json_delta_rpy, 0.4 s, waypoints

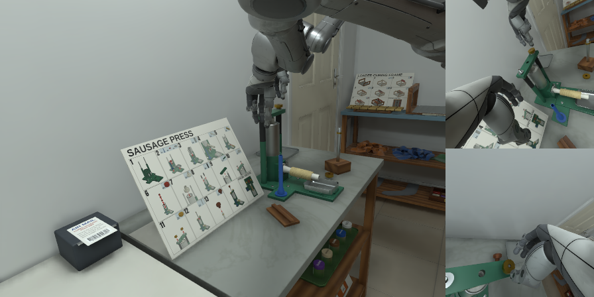R 644 -60 1063, 1 0 -100, 78 -62 0, 32, tips 15 26 134, 29 72 135, 7 76 135, -11 46 62. L 560 186 1022, 0 0 -100, -79 61 0, 58, tips 12 -13 134, 25 -88 135, 7 -86 135, -11 -44 71. Base. Camera 108 899 1202, 63 -72 -30, -77 -64 -7

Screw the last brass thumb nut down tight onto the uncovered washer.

{"right": {"position": {"x": -4.7, "y": -54.7, "z": 9.6}, "rotation": {"roll": -0.2, "pitch": 0.5, "yaw": 13.6}, "grip": 0.43, "thumb": {"thumb_x": -0.6, "thumb_y": -5.4, "thumb_z": -0.2}, "index": {"index_x": -1.6, "index_y": 7.6, "index_z": 0.3}, "middle": {"middle_x": 0.0, "middle_y": 5.9, "middle_z": -0.1}, "ring": {"ring_x": 0.0, "ring_y": -1.4, "ring_z": 7.9}}, "left": {"position": {"x": -26.3, "y": -94.9, "z": -15.0}, "rotation": {"roll": -0.3, "pitch": 0.1, "yaw": 6.2}, "grip": 0.47, "thumb": {"thumb_x": 0.5, "thumb_y": -7.3, "thumb_z": -0.5}, "index": {"index_x": 0.0, "index_y": 4.0, "index_z": 0.0}, "middle": {"middle_x": 0.0, "middle_y": 4.8, "middle_z": -0.5}, "ring": {"ring_x": 0.0, "ring_y": 0.1, "ring_z": -0.4}}, "base": {"forward": 0.0, "left": 0.1, "turn_left": 0.0}}
